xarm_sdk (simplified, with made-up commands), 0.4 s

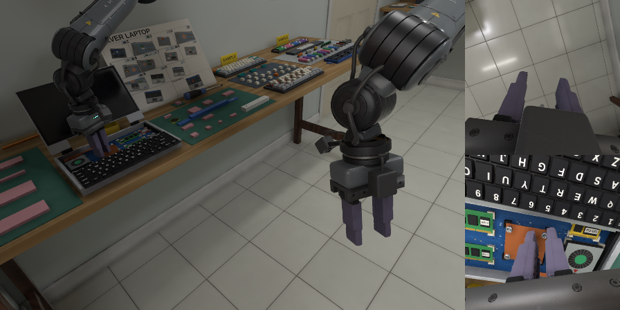R 632 -369 33, 0 0 -100, 99 12 0, 14. L 646 334 69, 21 22 -95, 72 -69 0, 41. Base. Camera 1020 337 446, -69 -47 -55, -51 86 -8
right.set_servo_cartesian([631.6, -369.3, 33.2, -180.0, -0.1, 96.8])
right.set_gripper_position(129)
left.set_servo_cartesian([646.1, 333.5, 68.8, -179.9, -18.0, 46.3])
left.set_gripper_position(371)
base.move(0.0, 0.0, 0.0)

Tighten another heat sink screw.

right.set_servo_cartesian([635.5, -367.8, 33.1, -180.0, 0.0, 97.9])
left.set_servo_cartesian([646.1, 333.7, 68.9, -179.9, -18.0, 46.3])
